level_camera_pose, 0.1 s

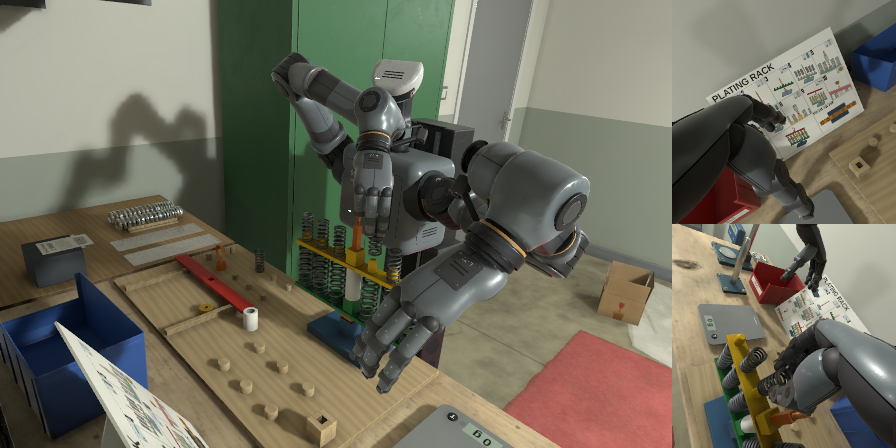R 93 301 740, 3 100 -1, -12 -1 -99, 18, tips 17 27 123, 25 62 125, 6 61 124, -14 42 56. L 99 313 425, -16 97 21, 80 0 60, 96, tips 17 13 122, 29 -106 123, 6 -107 125, -18 -107 121. Camera 1486, 2 38 93, 100 -6 0
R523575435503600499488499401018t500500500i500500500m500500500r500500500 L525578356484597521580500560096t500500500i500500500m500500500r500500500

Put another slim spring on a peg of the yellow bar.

R523576435502600499488499401003t502517495i499491497m500491496r500499501
